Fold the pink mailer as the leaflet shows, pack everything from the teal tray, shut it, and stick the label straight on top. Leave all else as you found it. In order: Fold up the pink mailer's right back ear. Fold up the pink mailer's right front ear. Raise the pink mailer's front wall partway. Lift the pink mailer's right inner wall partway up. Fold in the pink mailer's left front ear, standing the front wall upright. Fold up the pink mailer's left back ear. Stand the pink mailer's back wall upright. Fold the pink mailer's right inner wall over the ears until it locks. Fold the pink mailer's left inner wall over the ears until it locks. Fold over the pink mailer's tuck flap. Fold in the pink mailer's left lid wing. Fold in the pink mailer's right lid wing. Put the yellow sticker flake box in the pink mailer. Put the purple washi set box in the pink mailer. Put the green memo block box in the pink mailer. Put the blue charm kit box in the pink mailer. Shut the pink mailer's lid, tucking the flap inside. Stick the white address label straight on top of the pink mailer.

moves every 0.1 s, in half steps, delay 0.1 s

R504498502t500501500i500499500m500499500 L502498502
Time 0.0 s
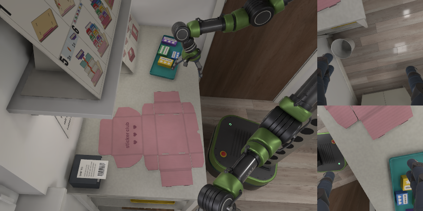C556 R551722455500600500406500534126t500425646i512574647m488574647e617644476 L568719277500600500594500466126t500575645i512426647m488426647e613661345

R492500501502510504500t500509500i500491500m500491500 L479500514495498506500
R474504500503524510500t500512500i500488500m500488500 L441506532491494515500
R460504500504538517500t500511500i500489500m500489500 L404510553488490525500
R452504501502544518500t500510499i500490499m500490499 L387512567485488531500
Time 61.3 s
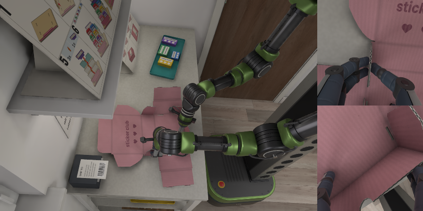C556 R547746388509597523539475589126t500426646i512574647m488574646e623684435 L512740350481598494488503599000t500507646i512492646m488492648e609676336

Rt500506502 L538498506494500544500
L540500504494500546500
L540504504494500546500
L540508504496500546500
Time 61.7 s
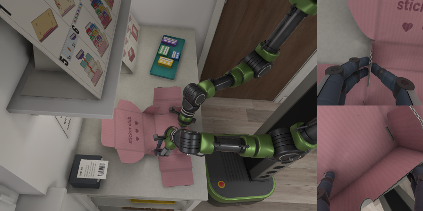C556 R547746388509597523539475589126t500426646i512574647m488574646e623684435 L517739351457590491487503599000t500507646i512492646m488492648e627683337

Rt500506502i500496501 L538512506496500544500
L536516503496500540500
Rt500506502 L540524504497500528500
L544530504
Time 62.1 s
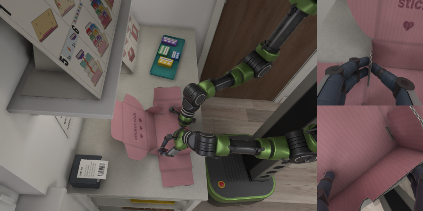C556 R548747388509597523540475588126t500425645i512573647m488574646e623684435 L521740351437577489486502599000t500507646i512492646m488492648e643686337

Rt500505503 L544538504
Ri500498501 L540542504
Rt500506503 L532542503
R507530509i500499501 L526538502
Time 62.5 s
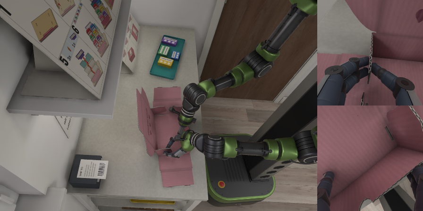C556 R548746389509597523540475588126t500425646i512572647m488574646e623684435 L528744352433573489486502599000t500507646i512492646m488492648e651686337

L516528502
Rt500506502
hold
L504510500
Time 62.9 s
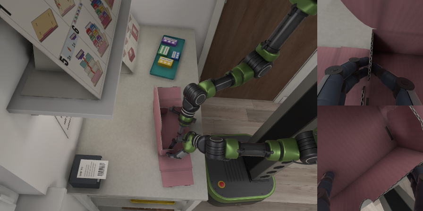C556 R548746388509597523540475588126t500425646i512574647m488574646e623684435 L530747352433573489486502599000t500507646i512492646m488492648e653687337

hold
hold
L498502500500500500500
hold
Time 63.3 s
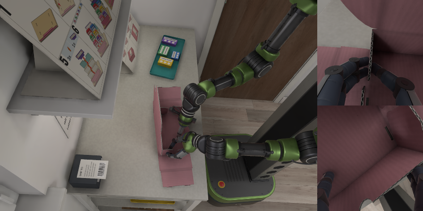C556 R548747389509597523540475588126t500425645i512574647m488574646e623684435 L530747352433573489486502599000t500507646i512492646m488492648e653687337

hold
Ri500498500
hold
L498502500500500500500
hold
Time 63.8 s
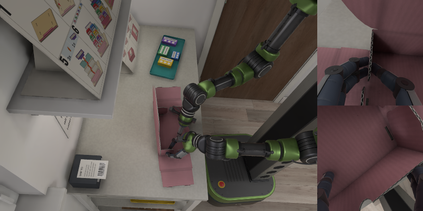C556 R548747389509597523540475588126t500425645i512573647m488574646e623684435 L530747352432573489486502599000t500507646i512492646m488492648e653687337

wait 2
Ri500500501
Lt500493497i500504499m500508497
Lt500499500i500501500m500501500
Lt500501500i500499500m500499500
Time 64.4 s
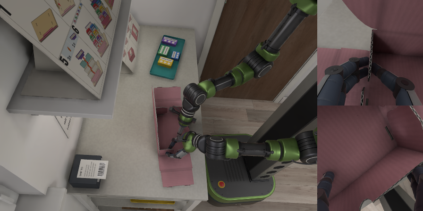C556 R548747389509597523540475588126t500425645i512574646m488574646e623684435 L529746352432572489486502599000t500507646i512491646m488492648e653687337

Lt500503500i500498500m500498500
Lt500503499i500496499m500497499
Lt500507499i500493499m500493499
Rt500507503 Lt500514500i500485500m500486499
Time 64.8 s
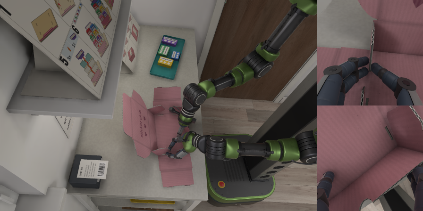C556 R548747388509597523540475588126t500425645i512575647m488574646e623684435 L530747352432573489486502599003t500510646i512489646m488490648e653687337

Lt500521500i500478501m500480499
Ri500497501 Lt500525500i500473501m500475499
Lt500527500i500472501m500473500
Lt500528500i500471500m500472500
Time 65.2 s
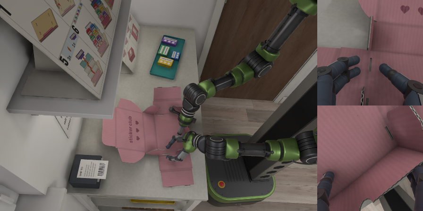C556 R548746388509597523540475588126t500425645i512575647m488574646e623684435 L530747352432573489486502599042t500529646i512469647m488472647e653687337

Lt500528500i500474500m500472500
Lt500520499i500481499m500480499
Lt500512499i500491499
hold
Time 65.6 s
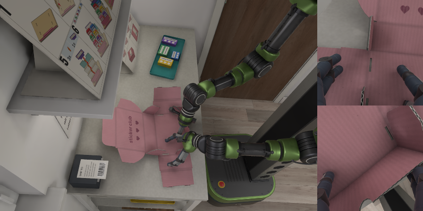C556 R548746389509597523540475588126t500425645i512574647m488574646e623684435 L530747352432573489486502599106t500561646i512437647m488440647e653687337

hold
L498490498500500498500m500499500
L499464492502502496500
L496432482
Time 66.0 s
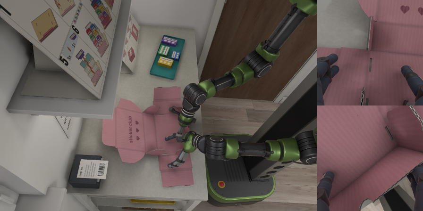C556 R548746388509597523540475588126t500425645i512574647m488574646e623684435 L530747352432573489486502599114t500566645i512435647m488436646e653687337

L487404471504504496500
L479402466507500495500
L475428471515494487500
L476460478524486480500
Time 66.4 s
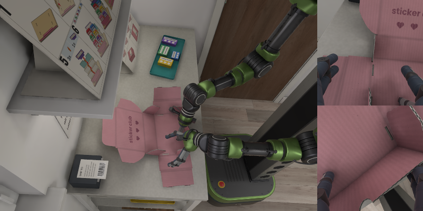C556 R548746389509597523540475588126t500425645i512574647m488574646e623684435 L528734349434574492487500599114t500566645i512435647m488435646e653687337

R507526509 L478482482531480475500
Ri500498500 L484492482533478471500
L486496481531476471500
L490496481531476471500
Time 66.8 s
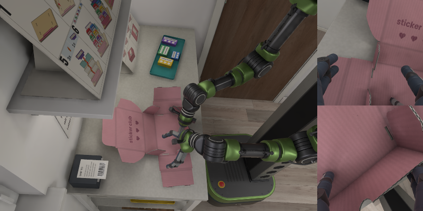C556 R548746389509597523540475588126t500425645i512574647m488574646e623684435 L525729346444583498478488597114t500566645i512435647m488435646e646686336

L492500481531476471500
L494502479531476471500
L496504478529474471500
Ri500500501 L496506480529474471500
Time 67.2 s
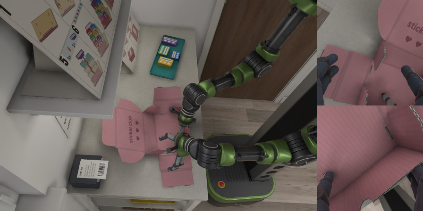C556 R548746389509597523540475588126t500425645i512573646m488574646e623684435 L524728343458590506462476589114t500566645i512435647m488435646e640686335

L498508480527474468500
Ri500500501 L498510480527474468500
L498512480527472470500
L498514482529472471500
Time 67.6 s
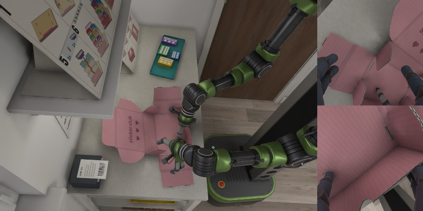C556 R548746389509597523540475588126t500425645i512575647m488574646e623684435 L524730340472595516445470578114t500566645i512435647m488435646e634685333

L500516484529472471500
Rt500508502 L498518484529472471500
R507526509 L499520488527474470500
L497520488527474472500
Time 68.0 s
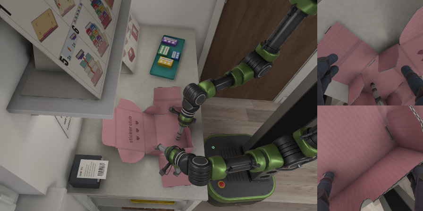C556 R548746388509597523540475588126t500425645i512575647m488574646e623684435 L525732337484595528429469563114t500566645i512435647m488435646e630684331

Rt500508503 L497522492527474470500
Ri500497500 L495522491529472473500
L494524495529472471500
Rt500508504 L492524497529472471500
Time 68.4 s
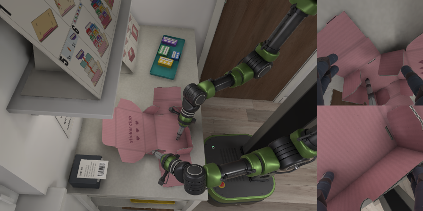C556 R548746388510597524540475588126t500425645i512575646m488574646e623684435 L525735335494591541416473547114t500566645i512435647m488435646e625682329

L492524499529474471500
Ri500499501 L490524501529474473500
L490524503529474473500
L489524505529474473500
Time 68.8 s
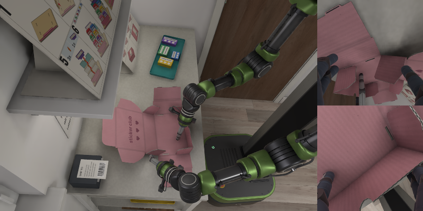C556 R548746388509597523540475588126t500425645i512573646m488574646e623684435 L524739335501583555406481530114t500566645i512435647m488435646e620680326

L487522507531474473500
L485522509531474471500
L485520513531476471500
Rt500507503 L485516515531476471500
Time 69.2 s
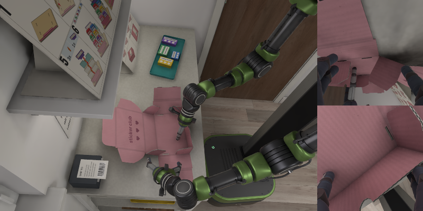C556 R548746388509597523540475588126t500425646i512574646m488574646e623684435 L522742337504572569401492514114t500566645i512435647m488435646e614678323

L484514517531476473500
L484510519531476473500
L482508520531476473500
L484506521527478474500
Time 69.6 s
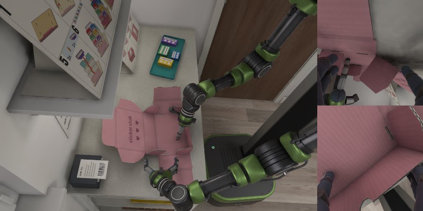C556 R548746388509597523540475588126t500425646i512574646m488574646e623684435 L519744340504558581400507500114t500566645i512435647m488435646e607674320

L489504515518486482500
hold
hold
hold
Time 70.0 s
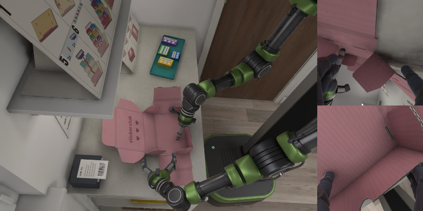C556 R548746388509597523540475588126t500425646i512574647m488574646e623684435 L517745342503547588402519493114t500566645i512435647m488435646e602670319

hold
Ri500499501 L500500500
hold
L497506512
L492518543498500502500
Ri500497501 L490522565496500504500
L496512558498500502500
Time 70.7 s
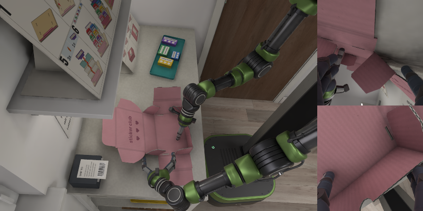C556 R548746388509597523540475588126t500425646i512575647m488574646e623684435 L517746344502547588402519492114t500566645i512435647m488435646e601670320

L505492535504500498500
Ri500497501 L513472513517498496500
L520460506529496495500
L528458505536494497500
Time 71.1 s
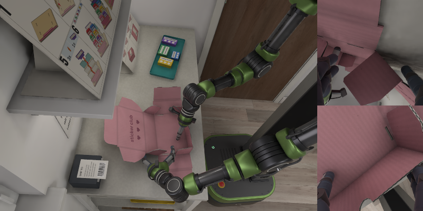C556 R548746388509597523540475588126t500425646i512574647m488574646e623684435 L517746351502546589402519493114t500566645i512435647m488435646e603672323

L533460507536492501500
L539468508530492505500
L545474510519492508500
L547480511511494509500
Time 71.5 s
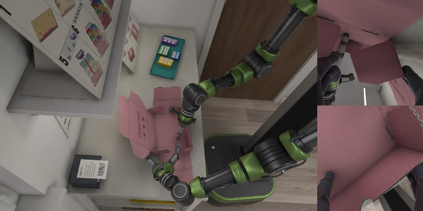C556 R548746388509597523540475588126t500425646i512574647m488574646e623684435 L522739352499529596403521492114t500567645i512435647m488435646e610675323

L543484510505496511500
L529490509t500498501
L516494506
Lt500497501
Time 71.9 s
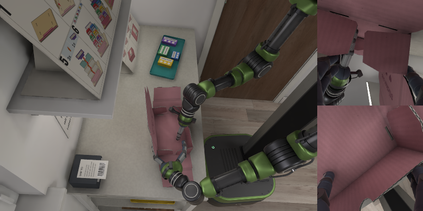C556 R548746388509597523540475588126t500425646i512574647m488574646e623684435 L528736354495524597402517490116t500568645i512435647m488435646e621681326

Rt500507502 L502500502500500500500t500496501
hold
Lt500496501
L502500502t500499501i500497500m500497500
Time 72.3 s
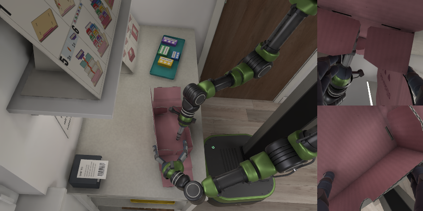C556 R548746388509597523540475588126t500425645i512574647m488574646e623684435 L529736354494524597402517490115t500568645i512435647m488435646e622681326

L510500503500500502500t500505502i500491500m500491500
L520500506499500506500t500506501
L522502506497500508500t500506501
Rt500506503 L517506508497500510500t500502500
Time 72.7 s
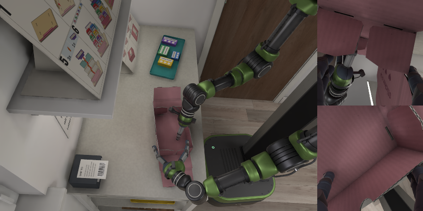C556 R547746388509597523540475588126t500425645i512574647m488574646e623684435 L530736354493524597402515489126t500575645i512426646m488426646e624682327

L507510509497500510500
L501516510499500510500
Rt500506503 L499518510499502508500t500496502
L497518510t500496502
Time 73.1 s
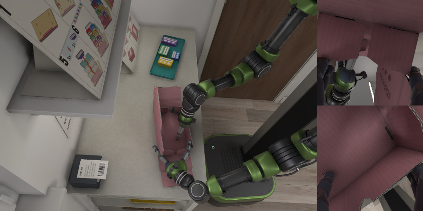C556 R548746388509597523540475588126t500425645i512574647m488574646e623684435 L531737355491524597401511489126t500578644i512425646m488426646e626682328

L499518508t500495502
Ri500499500 Lt500495502i500503501
Rt500507503 Li500504502
Ri500501499 Lt500496501i500505502
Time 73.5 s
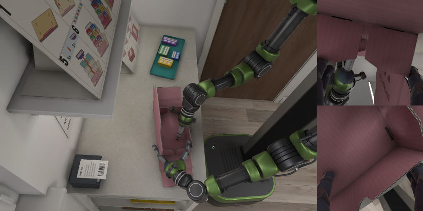C556 R548746389509597523539475588126t500425646i512572647m488574646e623684435 L531737355492524597401511489126t500576646i512423645m488426646e624682327

Ri500502499
Lt500497501i500506502
hold
Ri500501500 Li500506502
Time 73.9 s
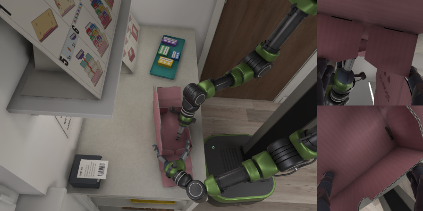C556 R548746389509597523539475588126t500425646i512573646m488574646e623684435 L530737355492524597401512489126t500574646i512425646m488426646e624682327

Li500505502
R507524507t500508501i500495500m500495500
R504510498t500513500i500487500m500487500 L506512503i500505503
R503494492t500512500 L506510503t500498501
R513480493t500514501i500489500m500489500
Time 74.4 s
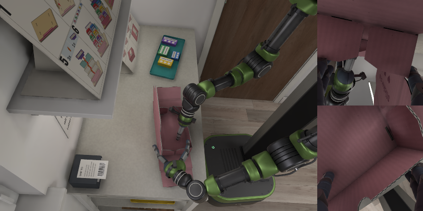C556 R547746388510597524539474588126t500425645i512568647m488568647e622684435 L530737355492524597401512489126t500575646i512425646m488426646e624682327

R524466498t500516502i500488500m500489500
R530454501t500513500i500488500m500488500
R528448505502498498500t500512500i500488500m500488500 Li500508503
R504438517492490497500t500511500i500488500m500488500
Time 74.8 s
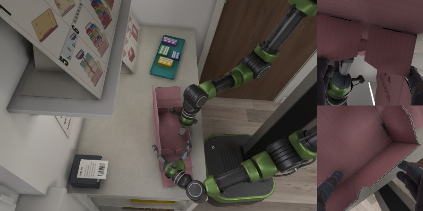C556 R550742387513595529538468587094t500443646i512553647m488554647e622684434 L530737355493524597401512489126t500575646i512424646m488426646e625682327

R479428530480480494500t500512500i500488500m500488500
R461416549471478493500t500512500i500488500m500488500
R454406562462480494500t500512500i500488500m500488500 Li500506502
R453404576458482498500t500512500i500488500m500488500
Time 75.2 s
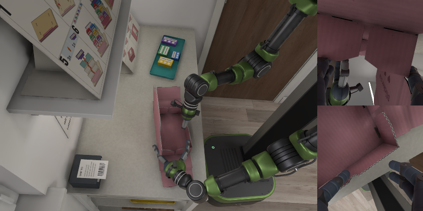C556 R549732391513597522531475592066t500456646i512540647m488540647e622684436 L530737355493524597401512490126t500575646i512426647m488426646e625682327

R454406586458484500500t500511500i500495500m500495500
R455416596457482504500t500505500i500495500m500495500
R456426604459482508500t500501500i500499500m500498500
R453446610461480512500t500511497i500489498m500489498
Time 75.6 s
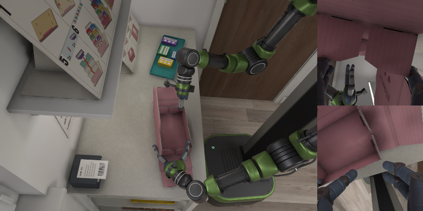C556 R541716403512599500521497598045t500469646i512531647m488531647e619683441 L530737355493524597401512489126t500575646i512426647m488426646e625682327

R453464612462478514500t500501500i500499500m500499500
R449486612464476517500t500510498i500493499m500493499
R447508609466476519500t500497501i500503501m500503501
R446530603466476521500
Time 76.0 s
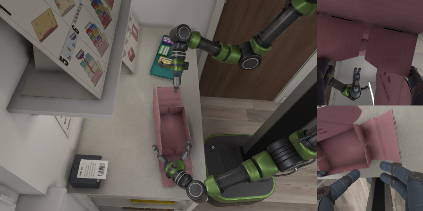C556 R533709420506598479509520598035t500474645i512525646m488525646e614682447 L530737355493524597401512489126t500575646i512426647m488426646e625682327

R447550595466478521500t500495501
R450570584464480523500m500502500
R455588574464482523500 Lt500498500
R466606559463484525500
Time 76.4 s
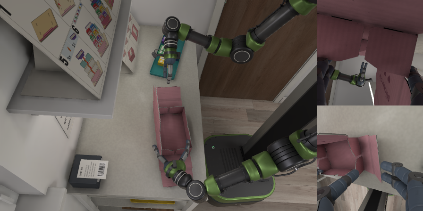C556 R524716436499592461493539592039t500471645i512527647m488527647e607679455 L530737355492524597401512489126t500575646i512426647m488426646e625682327

R475610546466488523500
R489584527474492518500
hold
hold
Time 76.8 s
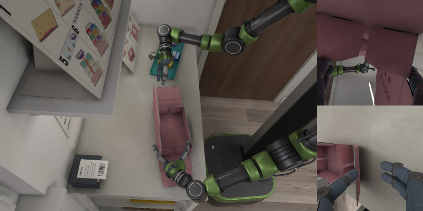C556 R519732444493582443481555581039t500471645i512527647m488528647e598674462 L530737355493524597401512490126t500575645i512426647m488426646e625682327

R502504498 Lt500498501
hold
Li500505501
hold
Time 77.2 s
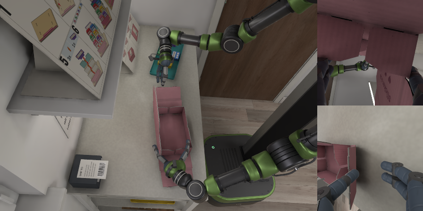C556 R519734444491580441479556580039t500471645i512527647m488528647e597674463 L530737355493524597401512490126t500575645i512426647m488426646e625682327

Lt500498502
hold
R504496498 Li500504502
hold
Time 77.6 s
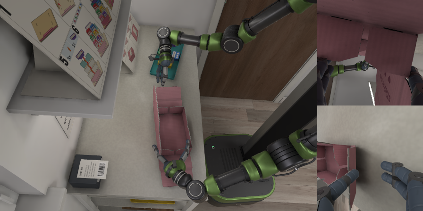C556 R519734444491580441479556580039t500471645i512527647m488528647e597674463 L530737355493524597401512489126t500576645i512427646m488426646e625682327

hold
Lt500497501
hold
Lt500497501
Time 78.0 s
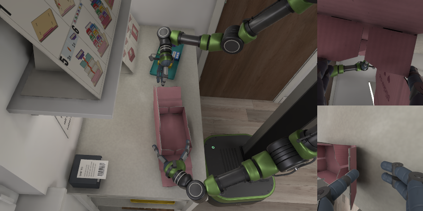C556 R519734444492581441479556580039t500471645i512527647m488528647e598674463 L530737355492524597401512489126t500575646i512426646m488426646e625682327

Lt500497501
Li500505503
R504504504502502500500
R505510513506504501500
R506514517508504501500
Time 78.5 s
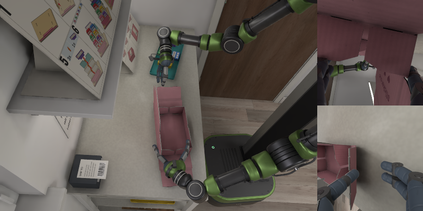C556 R519734444491581441479556580039t500471645i512527647m488528647e598674463 L530737355493524597401512490126t500575646i512425647m488426646e625682327

hold
R505518494500500504500 Li500506502
R505538466491498507500 Lt500498500
R506548456489498509500
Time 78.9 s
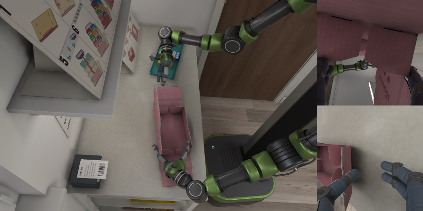C556 R519736446490582444480553582039t500471645i512527647m488528647e599675463 L530737355493524597401512490126t500575646i512425647m488426646e625682327

R505536464
R505504464491498511500
R506470442484496519500 Lt500499501
R508452418479494526500
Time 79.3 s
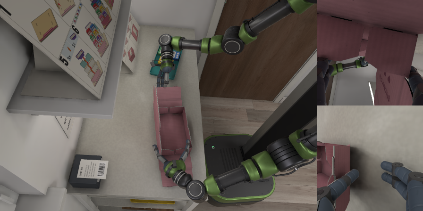C556 R520742440487579440477557579039t500471645i512527647m488528647e599675462 L530737355493524597401512490126t500574645i512426647m488426646e625682327

R509450404481494532500 Lt500499501
R510466400483494534500 Li500505501
R509486404483496534500
R509500410485496529500 Li500503501
